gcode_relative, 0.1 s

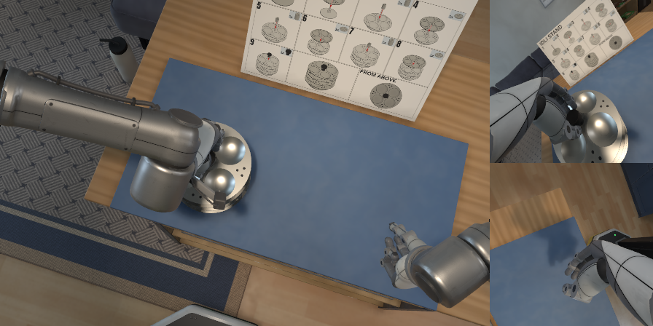R 520 -279 133, 64 37 -67, -58 -34 -75, 16, tips 16 34 134, 25 67 135, 7 67 135, -11 43 71. L 551 103 165, 0 0 -100, -100 0 0, 34, tips 14 -25 134, 26 -75 135, 6 -75 135, -11 -44 66. Base. Camera 314 -44 1039, 27 8 -96, 30 -95 0

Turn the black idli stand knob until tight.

T1 G91 G1 X0.0 Y0.0 Z0.0 A0.0 B0.0 C0.0 S16.6
T2 G91 G1 X0.7 Y0.5 Z-0.9 A0.0 B0.1 C10.9 S33.4
